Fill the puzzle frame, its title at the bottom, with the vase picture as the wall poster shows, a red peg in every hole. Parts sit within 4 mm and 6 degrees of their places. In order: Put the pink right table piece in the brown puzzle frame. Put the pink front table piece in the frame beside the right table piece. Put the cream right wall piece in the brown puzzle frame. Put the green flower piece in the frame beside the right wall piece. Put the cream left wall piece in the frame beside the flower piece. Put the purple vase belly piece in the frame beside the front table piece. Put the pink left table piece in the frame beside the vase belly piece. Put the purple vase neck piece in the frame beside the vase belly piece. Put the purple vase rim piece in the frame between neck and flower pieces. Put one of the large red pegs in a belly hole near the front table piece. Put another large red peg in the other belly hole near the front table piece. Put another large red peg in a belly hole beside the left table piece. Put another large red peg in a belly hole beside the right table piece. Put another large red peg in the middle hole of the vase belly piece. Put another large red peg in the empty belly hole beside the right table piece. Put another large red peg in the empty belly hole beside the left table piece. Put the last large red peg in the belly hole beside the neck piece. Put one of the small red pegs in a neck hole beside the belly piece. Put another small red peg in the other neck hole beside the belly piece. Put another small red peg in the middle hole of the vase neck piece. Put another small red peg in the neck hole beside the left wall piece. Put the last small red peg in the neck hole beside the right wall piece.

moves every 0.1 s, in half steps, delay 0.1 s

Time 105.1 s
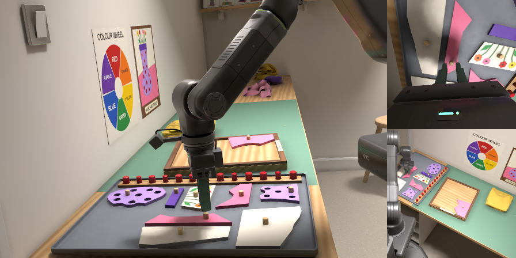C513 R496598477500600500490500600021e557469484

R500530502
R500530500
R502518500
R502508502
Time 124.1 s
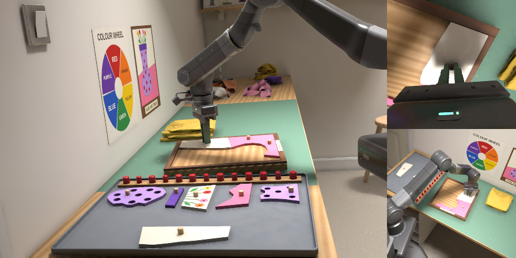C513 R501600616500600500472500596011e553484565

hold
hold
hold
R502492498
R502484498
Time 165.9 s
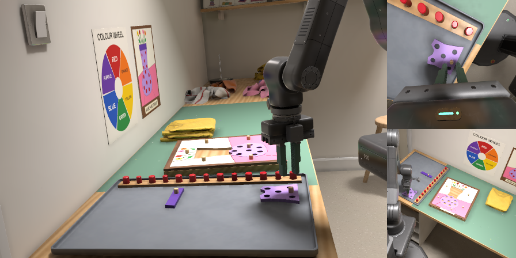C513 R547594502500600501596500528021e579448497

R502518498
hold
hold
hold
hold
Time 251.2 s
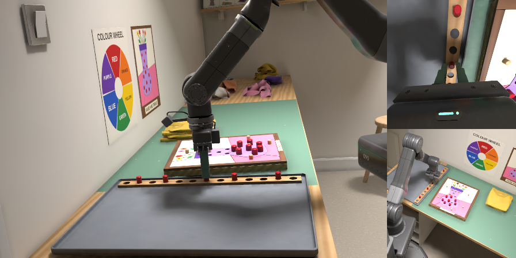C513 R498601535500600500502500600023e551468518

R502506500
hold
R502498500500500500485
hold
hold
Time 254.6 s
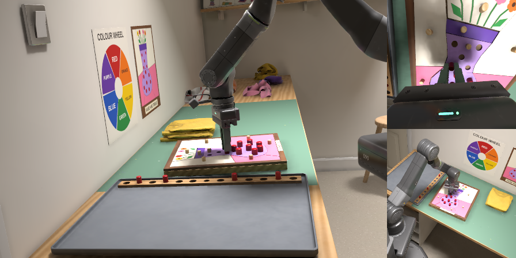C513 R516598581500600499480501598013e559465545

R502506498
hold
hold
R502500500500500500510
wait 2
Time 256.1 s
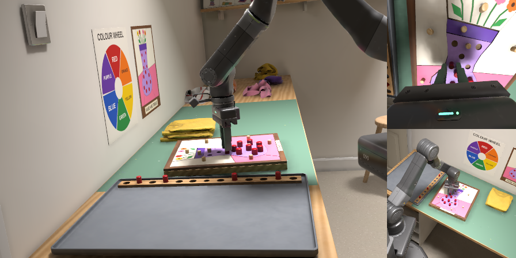C513 R516596580500600499480501598023e560464545

R503454434500508500500
R502470408500512500500
R503488393500514500500
R502498387500514500500
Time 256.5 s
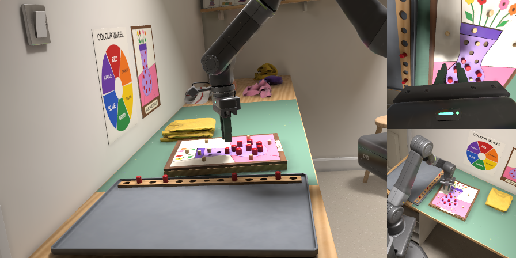C513 R516587568500600500485500599023e565457536

R504500385500514500500
R504506387500514500500
R504516395498512500500
R502530420498510500500
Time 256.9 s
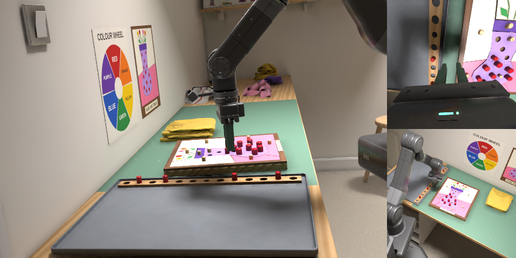C513 R516588544500600501496500600023e566454522

R502540449
R501538473498504500500
R502530491
R502516500
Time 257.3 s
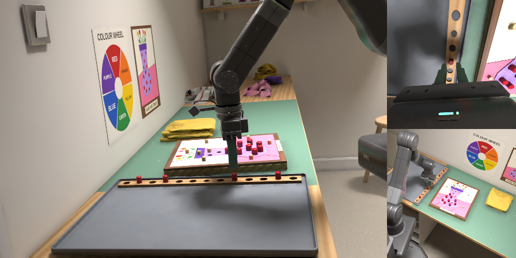C513 R516596531501600500501500600023e562458516

hold
hold
hold
R502512500
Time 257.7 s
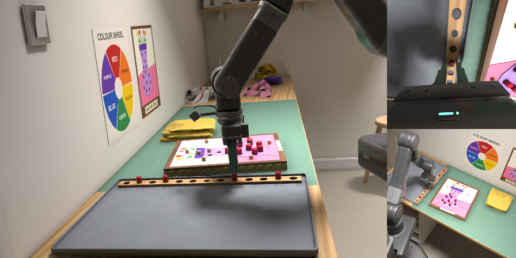C513 R516598531500600499501501600023e560459516

R502526500
R500526500
R502516500
R502506500
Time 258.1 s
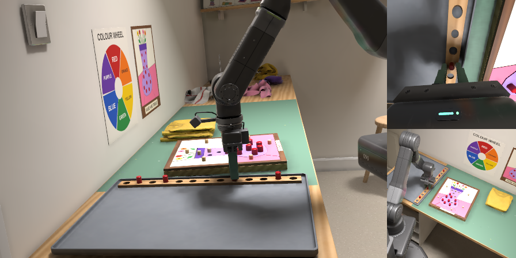C513 R516602531501600499501501600023e557462516

hold
hold
R502500500500500500485
hold
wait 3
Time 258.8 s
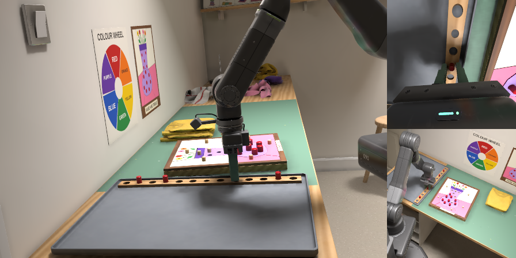C513 R516603531500600499501501600023e557462516

hold
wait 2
R502492500
R502484500
R502472500
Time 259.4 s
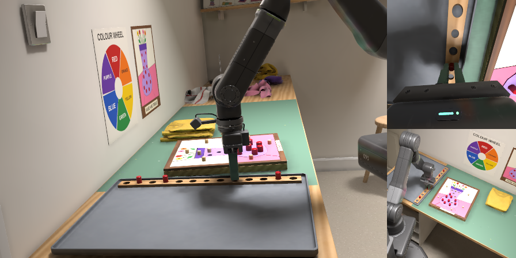C513 R516603531500600499501501600013e557462516

R500462502
R501446514500502500500
R502436530500504500500
R502442559500508500500
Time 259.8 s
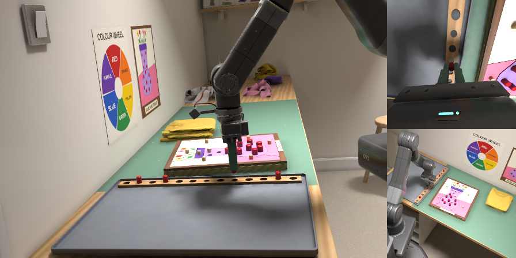C513 R516595532500600499502501600013e562457516

R501458586502512500500
R502478602502514500500
R502490604500514500500
R504498603500514500500
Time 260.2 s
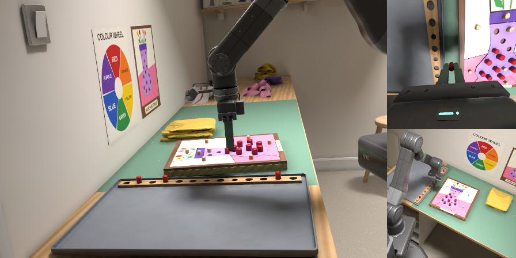C513 R516585549500600500510500600013e568453525

R505500605502514500500
R505500605502516500500
R502498604502516502500
R503508599502514502500
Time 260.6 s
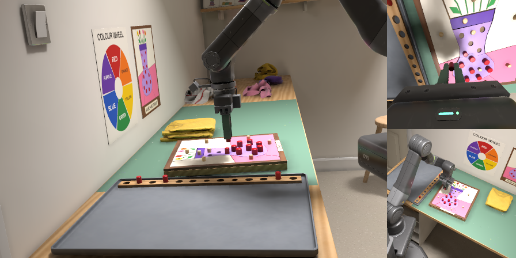C513 R517585572501600499521501598013e567457538

R502518591500512500500
R502532561500508500500
R502540528
R502536508502502500500
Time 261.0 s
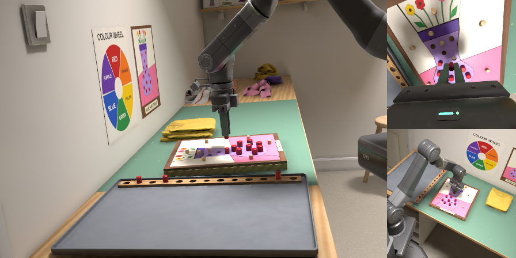C513 R517590591500600499529501596013e564463549

R502528500
R502516498
R502504498500500502500
hold
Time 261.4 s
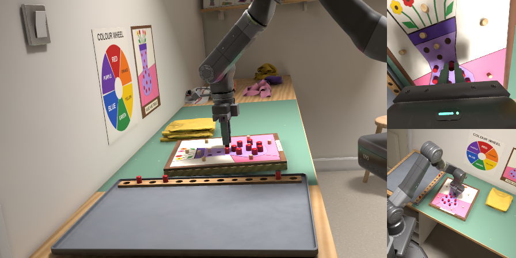C513 R517596592501600500530500595013e561467552

hold
R502504500
R504508499
R504510497
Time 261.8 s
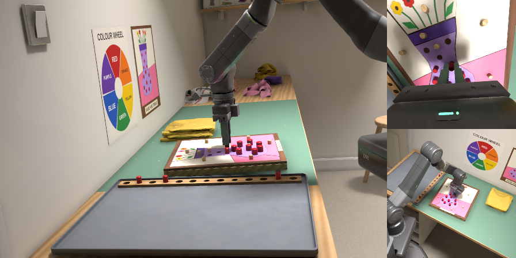C513 R517596592500600500530500595013e561467552

R502510498
R502510498
R502506500
hold
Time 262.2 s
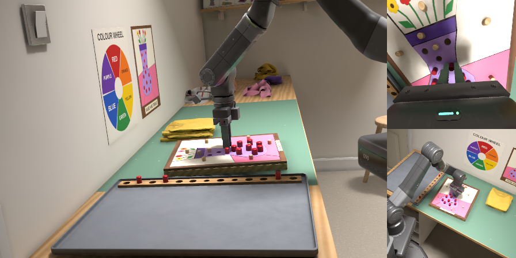C513 R517599592500600500530500595013e560468552

hold
hold
R502500498500500500510
hold
hold
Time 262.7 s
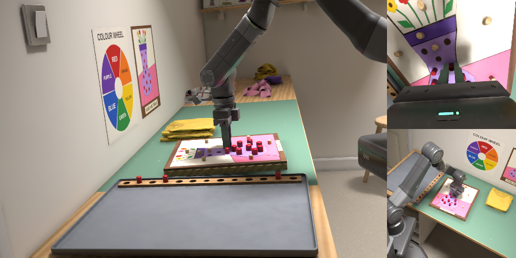C513 R517599592500600500530500595014e559468552

hold
R502494500
R502488500
R502478500
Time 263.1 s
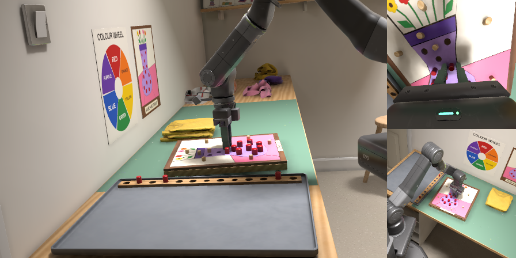C513 R517599592500600499530500595023e560468552

R502466498
R491454487
R473448469
R455458446
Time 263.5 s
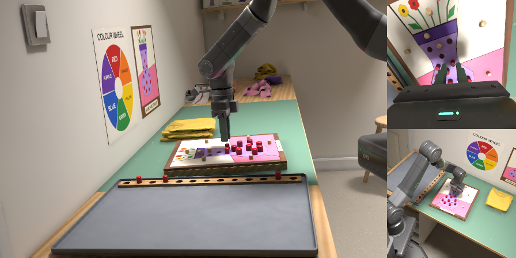C513 R515591590500600499530500595023e562465550

R439478431500502500500
R431494422
R429500418
R429498418
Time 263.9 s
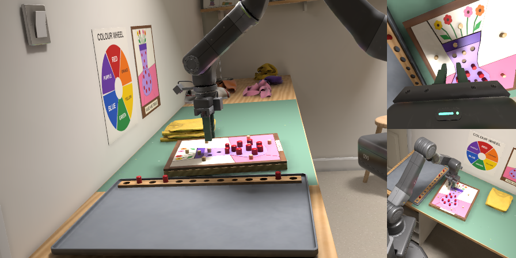C513 R502587575500600500531500595023e559464541

R429498418500502500500
R429498418
R429498418
R431504420
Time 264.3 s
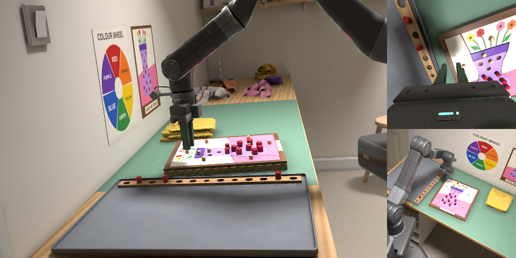C513 R486587558501600500532500595023e552469531

R431512422498502502500
R442524434
R460534455
R481538475
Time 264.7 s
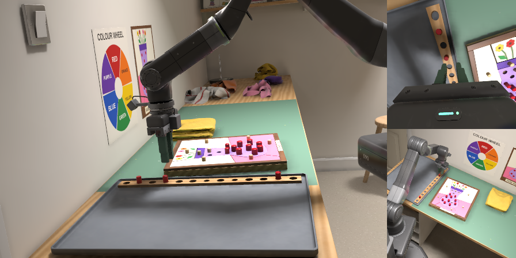C513 R472591542500600500533500595023e545476522

R494534489
R499522496
R500508500
hold
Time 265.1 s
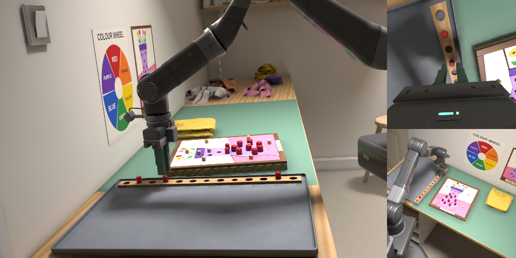C513 R470598540500600499533501595023e541482521

hold
hold
R502512500
R502526500
R502526500
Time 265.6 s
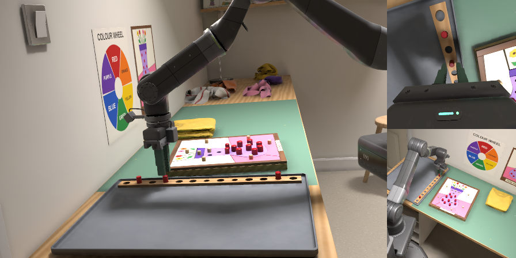C513 R470599540500600499533501595023e541482521

R502516500
hold
hold
R502498500500500500485
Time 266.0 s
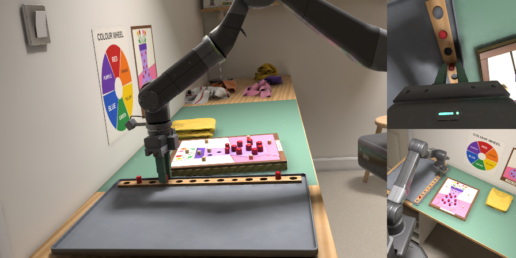C513 R470603540500600499533501595023e539485521

hold
hold
hold
hold
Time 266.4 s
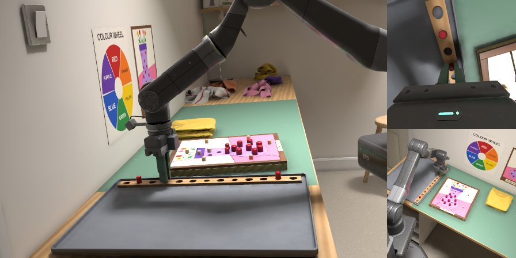C513 R470603541500600499533501595013e539485521

hold
R502492498
R502484498
R502472500
R502462502
R510444510500502500500
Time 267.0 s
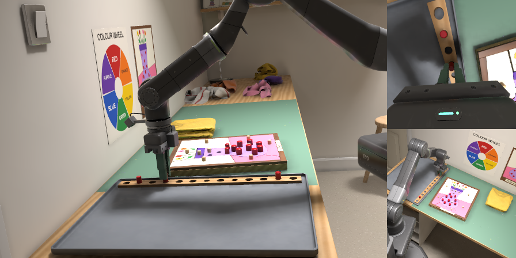C513 R471600540500600499532501595013e540483521

R523434522
R542440545500504500500
R558458564500506500500
R566476575500508500500
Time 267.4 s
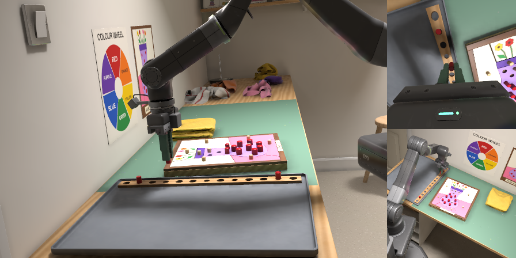C513 R475588546500600499534501594013e546474524

R569490578502508500500
R571498580502506498500
R571498578500506500500
R571498578500508500500
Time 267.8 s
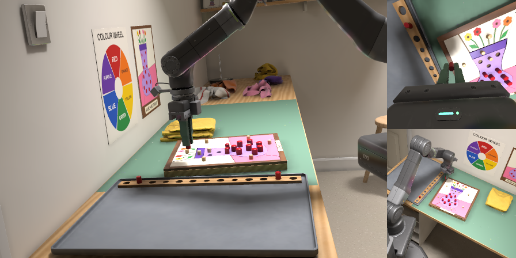C513 R489585562500600500539500592013e554467532

R571500578502508500500
R568508576502508500500
R563518569500506500500
R544532544500504500500
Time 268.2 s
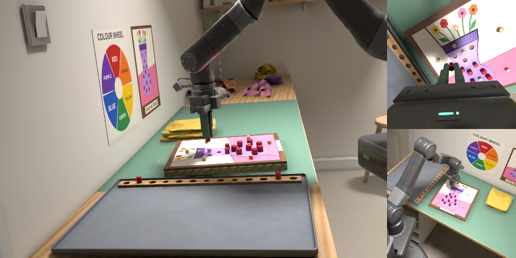C513 R504586579500600500544501590013e560463542

R520540520
R507538505
R504528501
R502514500
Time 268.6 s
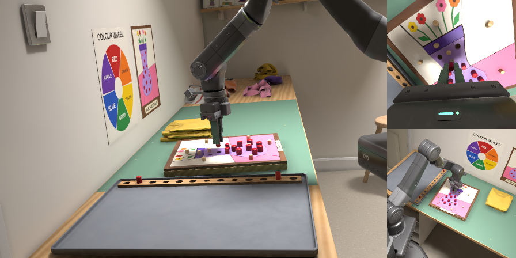C513 R510594586500600499546501589013e559467547

hold
hold
R502498498
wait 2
R502504498
